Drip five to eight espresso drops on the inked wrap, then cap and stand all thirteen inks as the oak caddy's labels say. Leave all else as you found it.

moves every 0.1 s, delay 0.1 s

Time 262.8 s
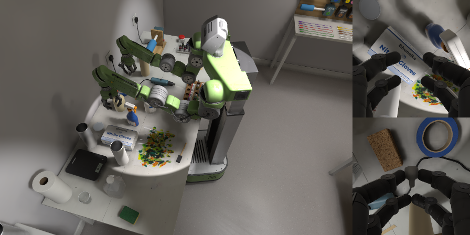C555 R424779557501600500412501548013t518486646i518515647m482507644r482492644e495744542 L412759465501600501589499546028t518522647i518478647m482478646r482522646e484722448

B463490478
Ri500492497m500499500r500501499 B454489472
Ri500491497m500498500 B446487467
Rt500506498i500490497r500502499 B440486464
Rm500498499 B436485461
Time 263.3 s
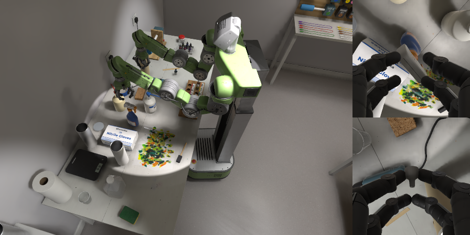C555 R451779576501600500417501556013t518487646i518516647m482507644r482493644e521744554 L432759485501600501593499538028t518522647i518478647m482478646r482522646e501722462

B434485460
B434484459
Ri500491497m500499500r500501500 B434484460
B437485461
Rt500505498 B443487465
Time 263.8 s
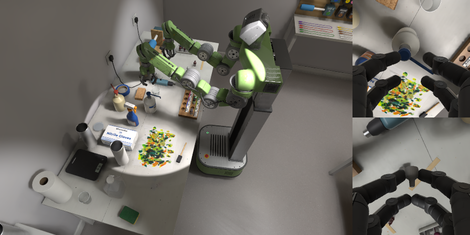C555 R500779602501600500426501567013t518487646i518515647m482507644r482493644e565744571 L467759515501600501597499524028t518522647i518478647m482478646r482522646e532722483

Rm500499500 B450488469
Ri500492497 B459490475
Rm500500499r500500499 B468492480
B478494486
B489497493
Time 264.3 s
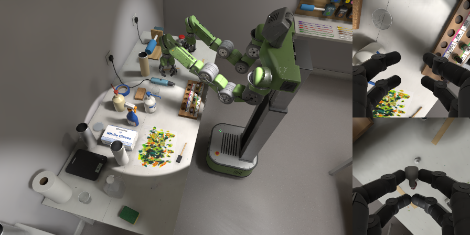C555 R537779616500600500433500575013t518487646i518516647m482507644r482493644e598744579 L495758533501600501599499514028t518522647i518478647m482478646r482522646e556722494

Ri500491497m500499500r500501500
Rt500506498m500498500r500502500
Ri500490496
hold
R504498499500501500500
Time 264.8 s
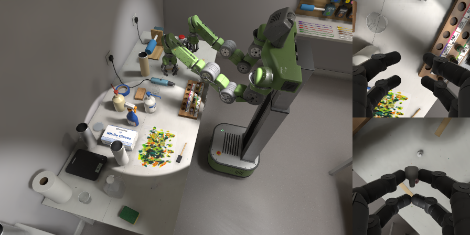C555 R540780618501600500434501575013t518487646i518515647m482507644r482493644e602744579 L497759535501600501599499513028t518522647i518478647m482478646r482522646e559722495

R504498499i500492497m500499500
Rr500501500
Rt500505498m500500499
Rm500500499r500500499
R500499499i500493498
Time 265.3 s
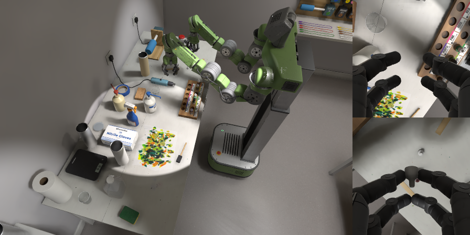C555 R541779618501600500435501576013t518486646i518515647m482507644r482493644e602744579 L498759535501600501599499512028t518522647i518478647m482478646r482522646e559722495

R501500498501499500500i500492497
R500505495504497499500t500506498i500491497m500499500r500501500
R497512491509493498500m500498500r500502500
R492522486516487495500
R488529482521483493500
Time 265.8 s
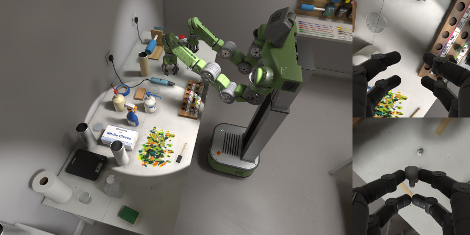C555 R540782616502600506431497573013t518487646i518516647m482507644r482493644e602747577 L498759535501600501599499512028t518522647i518478647m482478646r482522646e559722495

R486535478524480490500
R486537477525479488500i500492497m500499500r500501500
R485537476525480486500i500490496m500498499r500502499e495525470
R485537476524482485500t500507497i500489496m500497499r500503499
R487535478522484485500t500508497i500488496m500496498r500504498
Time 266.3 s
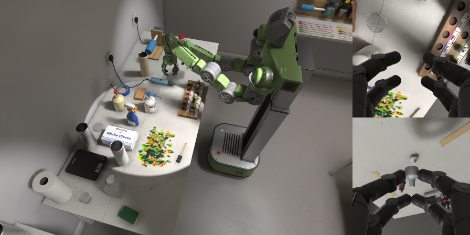C555 R533800607512587548410489541013t518487646i518516647m482507644r482493644e600763562 L498759535501600501599499512028t518522647i518478647m482478646r482522646e559722495

R490529482518487487500i500487495m500495498r500505498
R493519488512492491500t500510496i500485494m500494497r500506497
R497509493506496495500t500507497i500489496m500497499r500503499
R500503497t500504499i500494498m500502501r500498501
hold
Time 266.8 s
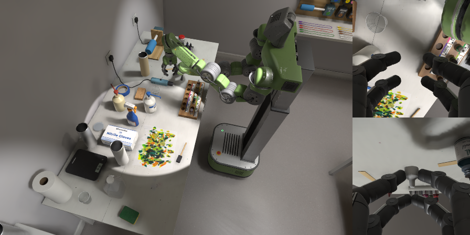C555 R528812600516567572402500521012t518487646i518515647m482506643r482493644e596769553 L498759535501600501599499512028t518522647i518478647m482478646r482522646e559722495

hold
Rt500504498m500501500r500499500
Ri500494498m500501500
Rr500499500
R501499500r500500499
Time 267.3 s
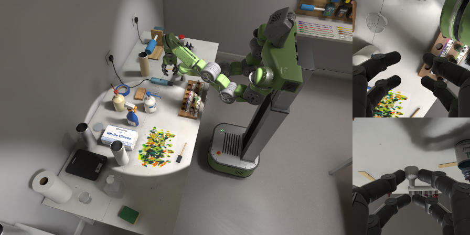C555 R528812600516567572402500521013t518486646i518516647m482508644r482491644e596770553 L498759535501600501599499512028t518522647i518478647m482478646r482522646e559722495

Rt500506498i500492497m500498499r500502499
Ri500491497m500497499r500503499
Rt500507497i500490496m500496498r500503499
R501499500m500497499
Rt500506498i500490497m500498500
R502503500
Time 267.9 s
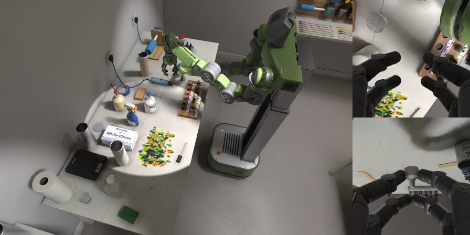C555 R528812600516567572402500521013t518487646i518516647m482507644r482493644e596770553 L498759535501600501599499512028t518522647i518478647m482478646r482522646e559722495

R502508500500500501500
R502515499
R502519499499499501500i500492497m500500499r500501500
R501518499t500505498r500500501
R501514500
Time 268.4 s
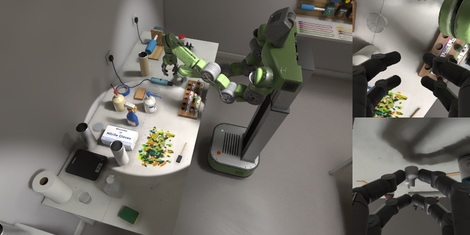C555 R528819600514568572402499520013t518487646i518515647m482507644r482493644e597773553 L498759535501600501599499512028t518522647i518478647m482478646r482522646e559722495

R501509500
Ri500493497m500500501
R501501499r500501499
Rt500507498i500491497m500498500r500503499
Rt500508497i500489496m500496498r500504498
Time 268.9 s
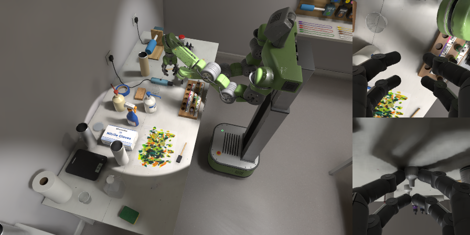C555 R528822600514568572402499520013t518486646i518515646m482508645r482493644e597774554 L498759535501600501599499512028t518522647i518478647m482478646r482522646e559722495

Rt500509496i500488495m500494497r500505497
Rt500508497i500488496
Rt500504499i500495499m500498500r500502500
Rt500499500i500501500m500501501r500499501
Rt500499500m500502501r500498501
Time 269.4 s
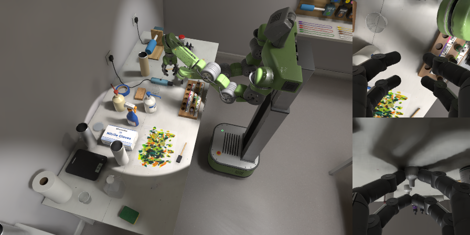C555 R528822600514568572402499520013t518486646i518515646m482507644r482493644e597774553 L498759535501600501599499512028t518522647i518478647m482478646r482522646e559722495

Rt500498500i500502500m500502500r500498500
Rt500498500i500503500m500503500r500497500
Rt500496500i500505500m500505500r500496500
Rt500492500i500509500m500511501r500490501
Rt501491501i500510501m500510502r500490502
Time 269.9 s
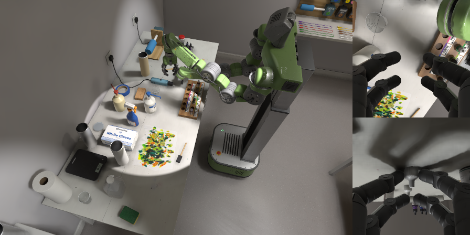C555 R528823600514568572402499520019t518483646i518518646m482511645r482489645e597774553 L498759535501600501599499512028t518522647i518478647m482478646r482522646e559722495

Rt501492500i500509501m500508501r500491501
Rt501494500i500507501m500505501r500495501
R501499498r500497501
R501496495t500500501i500499501
R500491492498501501500t500504499i500493498m500494498r500506498
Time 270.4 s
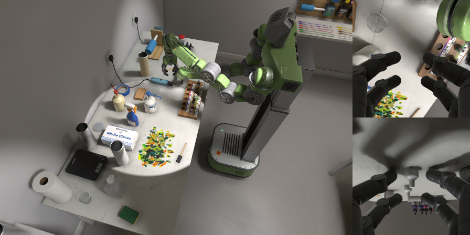C555 R528822600514568572402499520038t519474646i518528647m482521646r482479646e597774553 L498759535501600501599499512028t518522647i518478647m482478646r482522646e559722495

R500487489496502503500t500514496i500479494m500481493r500519493
R500485493491504506500t500500501i500499500m500501500r500499500
R502487499484506509500t500498502i500502502m500507502r500493502
R504489506479509511500
R504492510475511511500
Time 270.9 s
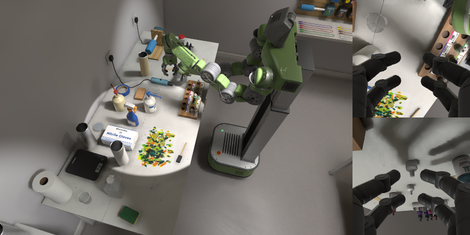C555 R528817597511581558404493528027t519478647i518521646m482519646r482481646e598772555 L498759534501600501599499512028t518522647i518478647m482478646r482522646e559722495

R504493511473512511500
R504493511473513510500
R505494510475513508500
R504494508477512507500
R503496505483508505500
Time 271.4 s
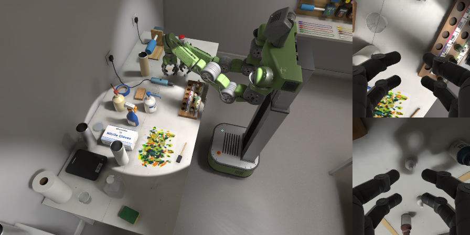C555 R530814601503599514414496551028t519478647i518522647m482522646r482478646e599770567 L498759535501600501599499512028t518522647i518478647m482478646r482522646e559722495

R502498503490505502500
R502499501495502501500
hold
hold
hold
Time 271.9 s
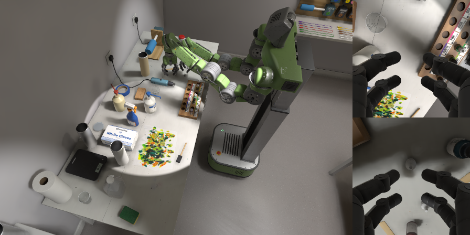C555 R530814602500600500418500557028t519478647i518522647m482522646r482478646e599769572 L498759535501600501599499512028t518522647i518478647m482478646r482522646e559722495

hold
R500504499501497500500
R500510499501494500500
R500518500500492500500
R500522500500492500500
R501521500500494500500
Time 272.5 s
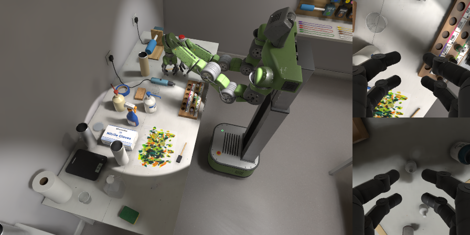C555 R530818602500600500414500551028t519478647i518522647m482522646r482478646e600771572 L498759535501600501599499512028t518522647i518478647m482478646r482522646e559722495

R501516499t500504500i500497500m500498500r500502500
R501509499t500506500i500495500m500493500r500504500
R501504499t500506500i500495500m500496501
Rt500506500i500495500m500496500r500504500e498492500
Rt500505500i500495500m500495500r500504500
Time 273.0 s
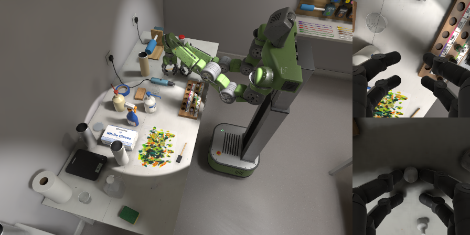C555 R530825603500600500411500546019t519483647i518518647m482517646r482481646e600774572 L498759535501600501599499512028t518522647i518478647m482478646r482522646e559722495

Rt500501500i500499500r500504500
Rt500502499i500498499m500499500r500502500
R501501499t500512495i500484494m500487495r500513495
Rt500521490i500472486m500476487r500524487
Rt500522489i500470484m500475485r500525486
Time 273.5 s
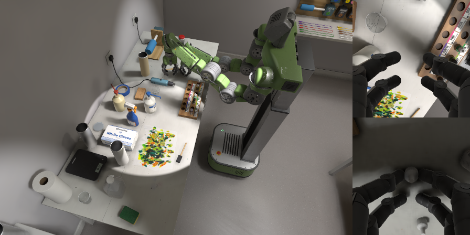C555 R530825603500600500411500546014t519486647i518516647m482512646r482487646e600773572 L498759535501600501599499512028t518522647i518478647m482478646r482522646e559722495

Rt500519491i500473487m500484491r500516492
R501499499t500516493i500476490m500488494r500512495
R500496500500498500500t500515493i500477490m500489495r500511495
R499491502500495500500t500514494i500478491m500490496r500510496
R495484508500485500500i500479491m500491496r500509496
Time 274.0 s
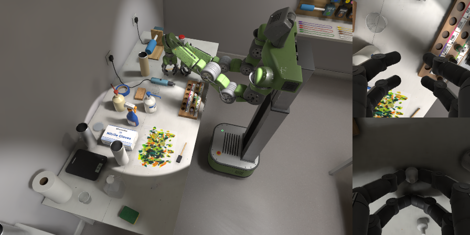C555 R530825603500600500411500545012t518487646i518515646m482505643r482494643e600773572 L498759535501600501599499512028t518522647i518478647m482478646r482522646e559722495

R490479515500474500500t500513495i500480492m500492496r500508497
R484476522500461500500t500512495i500482492m500493496r500507497
R480475525500451500500i500483493m500494497r500506497
R477475520500446500500t500511496i500484494m500495498r500505498
R475475510500445500500i500485494m500496498r500504498
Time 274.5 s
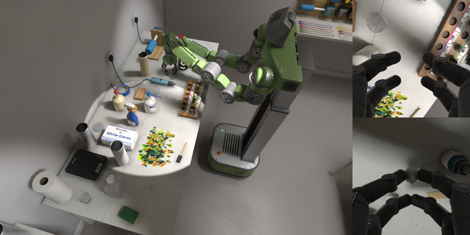C555 R523815612501600499400501493012t518487646i518515646m482505643r482494643e592762578 L498759535501600501599499512028t518522647i518478647m482478646r482522646e559722495

R473475495500445501500t500510496
R471475483500446501500i500486495m500497499r500503499e477474497
R473477477500450501500t500509496i500487495r500502499e477482494 Le498499501
R477480478500457501500t500509497i500488496m500498500
R485486484500470501500t500508497m500498499r500501500
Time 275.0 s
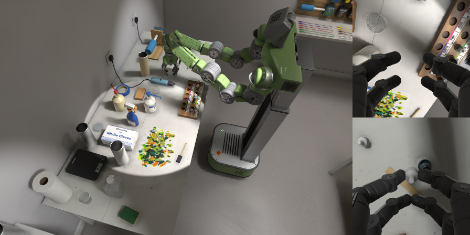C555 R509803609501600499449500414012t518487647i518515647m482506644r482493643e580747579 L498759535501600501599499512028t518522647i518478647m482478646r482522646e559722495

R492491490500482501500
Ri500489496m500499499r500501500
R500498498500498500500t500507497i500490496m500501500r500500499
Ri500491497r500499500
Rt500506498
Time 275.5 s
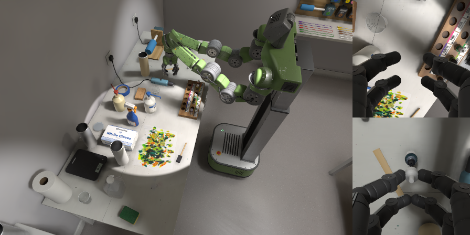C555 R504799605500600499478500402013t518487647i518515647m482507644r482492644e576743578 L498759535501600501599499512028t518522647i518478647m482478646r482522646e560722495

Rt500508497i499489496m500498499r500501500
Ri499487495m500497499r500503499
R502499498
hold
R502499498i499489496r500501500
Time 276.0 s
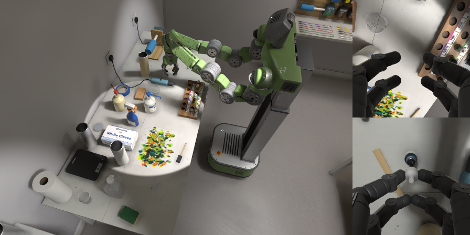C555 R504800605500600499478500402013t518487647i518515647m482506643r482493643e576743578 L498759535501600501599499512028t518522647i518478647m482478646r482522646e560722495

hold
Ri499489496m500499500
Rt501507497i499490496r500501500
R502500499503500500500i499490497m500501500
R501503498506500499500i499490497r500500499
R501508496512500497500i499491497r500499500
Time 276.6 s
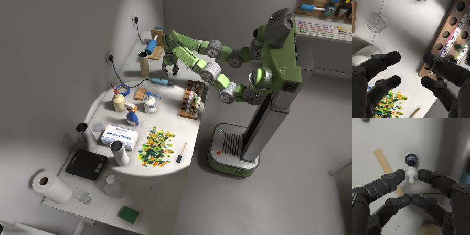C555 R504800604501600502478502402013t519487647i518516647m482507644r482492644e576743577 L498759535501600501599499512028t518522647i518478647m482478646r482522646e560722495

R500514494520500494500i499490497m500499500r500500499
R500519493524500493500t500508497i499487495m500497499r500502499
R500520493524500494500t500509497i499486495m500496499r500504499
R500519495519500496500i499486495
R501516497512500498500i499487495r500503499
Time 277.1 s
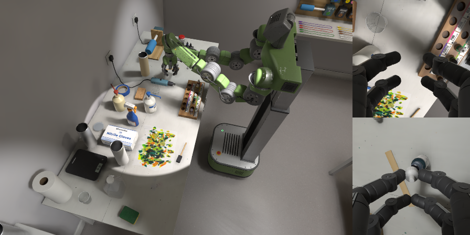C555 R504809603511593536480538410013t519487647i518515647m482506644r482493643e574748567 L498759535501600501599499512028t518522647i518478647m482478646r482522646e560722495

R502511499505500499500t500508497i499488496m500499499r500501500
R502507499t500506497i499490496m500501500r500499500
Rt500505498i499492497m500502501r500498501
Rm500502501r500497501
Rt500508498i499491497m500499500r500501500
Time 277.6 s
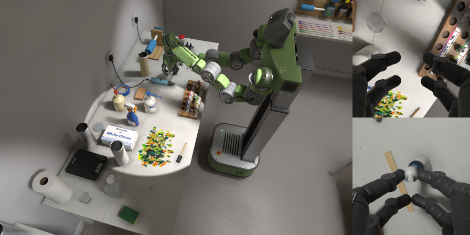C555 R504813603512590543481544413013t519486647i518515647m482508644r482492644e573751564 L498759535501600501599499512028t518522647i518478647m482478646r482522646e560722495

Rt500509496i500489496m500497498r500503498
hold
R502499500t499508497i500491497m500499500r500501500
R502497500i500489496m500499500r500501500
R502496500t500511496i500485494m500495498r500505498
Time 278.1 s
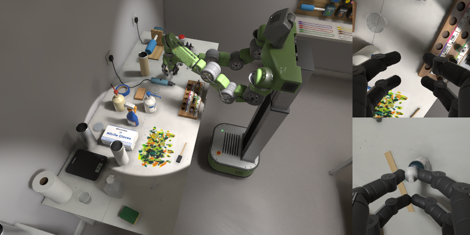C555 R504813603512590543481544412013t518486647i518515647m482507644r482492644e573751564 L498759535501600501599499512028t518522647i518478647m482478646r482522646e560722495

R502496501498500501500i500486495r500505498
R502497502494500502500t500509496i500487495m500497498r500503498
R502498504490500503500t500508497i500488496m500499500r500501500
R502498504487500503500i500489496
R503498504486500503500
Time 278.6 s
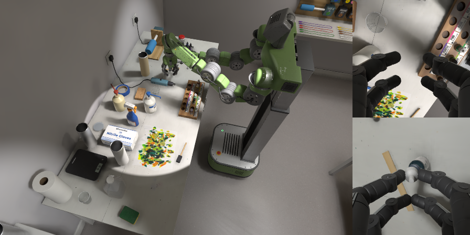C555 R504812604509594533480535408013t518487647i518515647m482506644r482493644e574751566 L498759535501600501599499512028t518522647i518478647m482478646r482522646e560722495

R502498504486500503500t500507497i500490496m500499499r500500499
R502499503487500503500m500500499r500499500
R502499502488500503500t500506498i500491497m500501500
R503499502490500502500t500507497i499490496m500499500r500501500
R502499501492500502500t500509497i499487495m500497499r500504499
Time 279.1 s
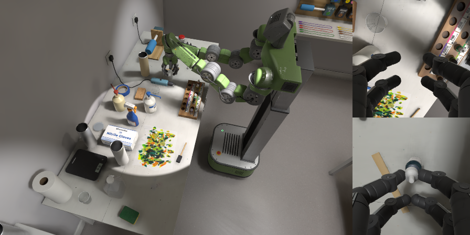C555 R504812605505599510479511403013t518486647i518515647m482507644r482491644e575750574 L498759535501600501599499512028t518522647i518478647m482478646r482522646e560722495

R502501501494500502500
R502502500495500501500r500503499
R502502499496500501500t500508497i499488496m500498500r500501500
R501502498t500507497i499490496m500499500r500499500
R501503498t500506497i499491497m500501500
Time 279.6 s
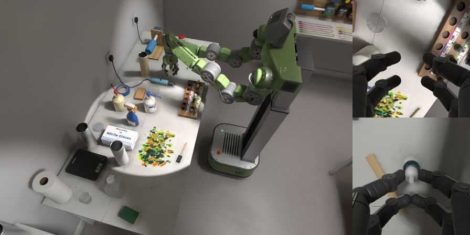C555 R504813605502600501478501402013t518487647i518515647m482506644r482493644e576750578 L498759535501600501599499512028t518522647i518478647m482478646r482522646e560722495

R501503499500505500500t500505498i499492498m500502501r500498501
R502502500500514500500t500506498i499492497m500501500r500499500
R503502502500525500500t500509497i499488496m500497499r500503499
R505503504500536500500i499487495m500495498r500505498
R506502504500543500500i499487495m500496498
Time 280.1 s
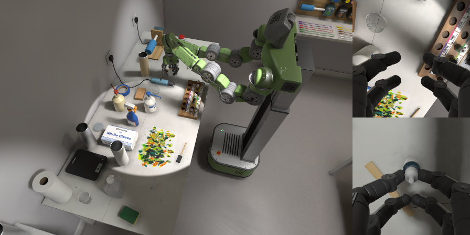C555 R504814606502600500455501411012t518487647i518515646m482506644r482492644e576751578 L498759535501600501599499512028t518522647i518478647m482478646r482522646e559722495

R507502504500545500500i499487496r500503499
R508502503500546500500t501508497i499488496m500498499r500502499
R508502502500546500500i499489496m500499499
R508502501501541500500i499489496r500501499
R507502500500532500500i499489496
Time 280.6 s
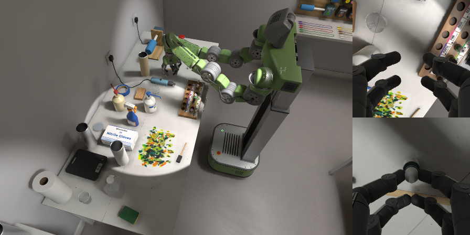C555 R507814608501600498404500471012t519487647i518515646m482506644r482493644e578757580 L498759535501600501599499512028t518522647i518478647m482478646r482522646e559722495

R505502499500521499500i499489496
Rt500509497i499487496m500497499r500503499
Ri499486495r500504499
Rt500510496i499486495m500496499
Rt500509496i499487495m500497499r500503499
R502500499t500508497i499488496m500498499r500502499
R502496499i499489496m500499499r500501499
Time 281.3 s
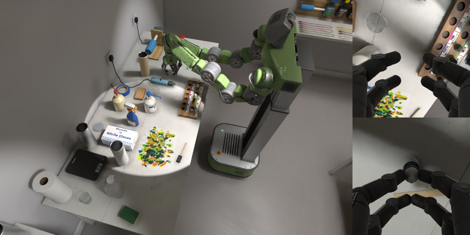C555 R508814608501600498400501495012t518487647i518515646m482506644r482493644e579759580 L498759535501600501599499512028t518522647i518478647m482478646r482522646e559722495

R502488499i499489496
R502476499i499489496r500501500
R502468499i499488496
R502466498i499488495m500498499r500502499
R501470498i499488496
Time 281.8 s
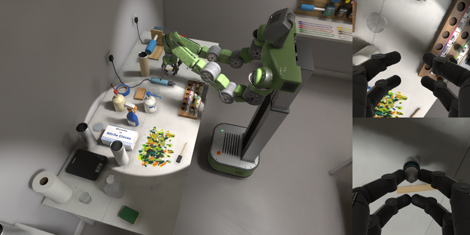C555 R509806609501600498400501495013t518487647i518515647m482506643r482492644e579756580 L498759535501600501599499512028t518522647i518478647m482478646r482522646e560722495

R500480499i499488496
R501490499i499488496
Ri499488495
R502498499i499488495
Ri499488496
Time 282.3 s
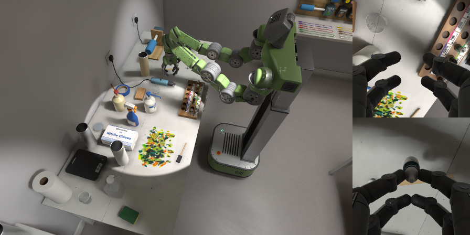C555 R508797608501600498400501495013t518487647i518515647m482506643r482493643e578750580 L498759535501600501599499512028t518522647i518478647m482478646r482522646e560722495

Ri499488496
R501499499i499488495e499498500 Le498501501
R501497499i499488495e499496500 L501497499e498499501
R501491499i499488496e499491500 L501492499e498494501
R501484499i499488496e499486500 L502485498e498487501
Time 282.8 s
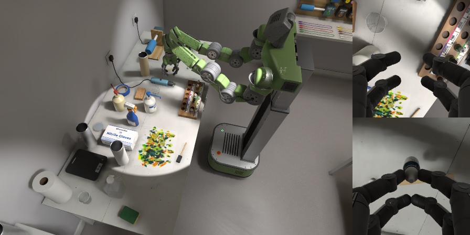C555 R509797608501600498400501495012t518486647i518515647m482506643r482493643e578750580 L498759535501600501599499513028t518522647i518478647m482478646r482522646e559721495

R501477499i499488496e498481501 L502478498e498481501
R502476498i499488495e498480500 L502477498e498479501
R502479498i499488496e499480500 L502479498e498480501
R501481498i499488496e499480500 L501480499e498481501
R501479499i499488496e499479501 L501480499e497481501
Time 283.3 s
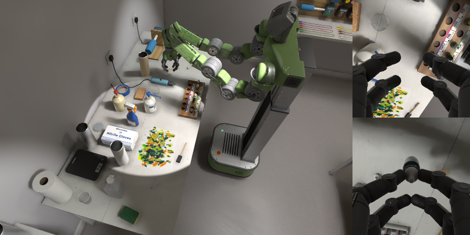C555 R509787608501600498400501495013t518486647i518515647m482506643r482493643e578741580 L498749535501600501599499512028t518522647i518478647m482478646r482522646e560712495

R501478499i498488496e499479501 L501479499e498480501
R502479499i498488496m500498500e499479501 L502480498e498481501
R502480499i498488496e499480500 L502480498e498482501
R502479499i498488496r500501500e499480500 L502480498e497481501
R501479499i498489496m500499500e498480500 L501479498e497481501
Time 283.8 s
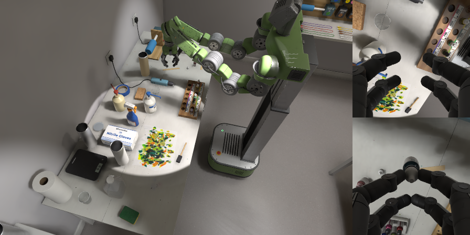C555 R509776608501600498400501495013t518487647i518515647m482506644r482493643e578730580 L498738535501600501599499512028t518522647i518478647m482478646r482522646e560701495

R501481499t500508497i498489496e499481500 L501482498e497483501
R501482498t500507497i498490496r500501500e499481500 L501482499e498483501
R501480498i498491496m500501500r500499500e499481500 L502481499e498482501
R502481499i498491497e499482500 L502481499e498483501
R502483499t500506498i498491497e499483500 L502484498e498485501
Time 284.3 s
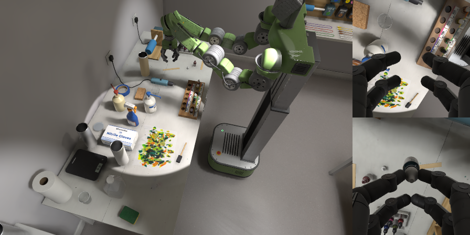C555 R508766608501600498400501495013t518487647i518515647m482507644r482492644e578720580 L498728535501600501599499512028t518522647i518478647m482478646r482522646e559691495

R502488499t500507497i498489496m500499499r500502499e500486500 L501489498e498489500
Rt500508497i498487495m500497499r500503499 Le497496501
Ri498487495e499498500 Le498500500
Rt500509497i498487495m500497499r500503499
Ri498487495
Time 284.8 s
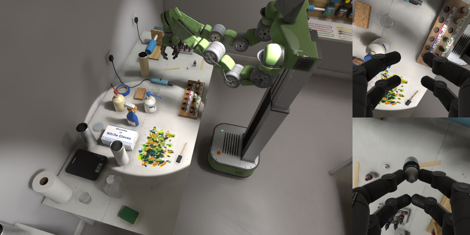C555 R509762608501600498400501495013t518487647i518515647m482506644r482492643e578715580 L498724535501600501599499512028t518522647i518478647m482478646r482522646e559687495

Rt500508497i498488495m500498499r500502499
Ri498489496m500499500r500501500
R502499497500498501500t500506497i498490496m500501500r500499500
R502500495499492501500i498491497
R503501492498483501500i498491497m500501500r500499500
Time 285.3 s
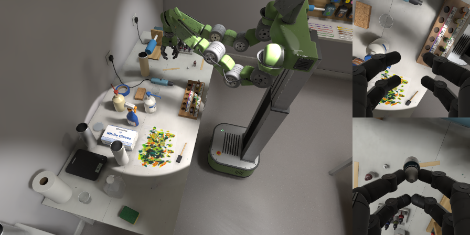C555 R509762608501600498400500494013t518487647i518515647m482507644r482492644e578715580 L498724535501600501599499512028t518522647i518478647m482478646r482522646e560687495

R504501487497470502500t501508497i498489496m500498499r500502499
R506502482496458504500t501511496i498485494m500494498r500506498
R508503477496451505500t500512495i498483493m500493497r500508497
R509503475496448506500i498483493r500506497
R510503474496447507500t500510496i498485494m500496498r500504498
